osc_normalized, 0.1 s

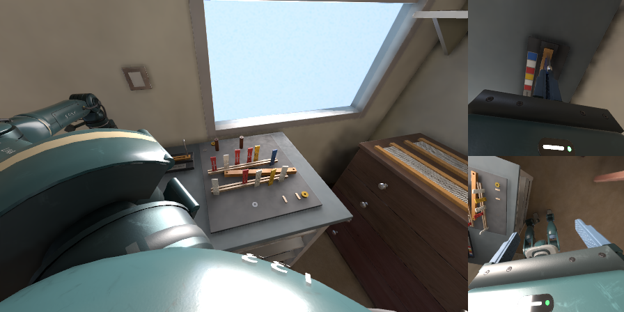R 390 -145 473, 0 0 -100, 0 -100 0, 110. L 65 768 121, -1 0 -100, 52 86 0, 3. Base. Head 47 42. Camera 86 61 548, 51 54 -67, 73 -68 0

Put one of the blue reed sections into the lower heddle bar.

[0.000, 0.000, 0.000, 0.000, 0.000, 0.000, -1.00, 0.002, -0.001, -0.002, 0.000, 0.000, 0.000, 1.00, 0.000, 0.000, 0.000, 0.000, 0.000]
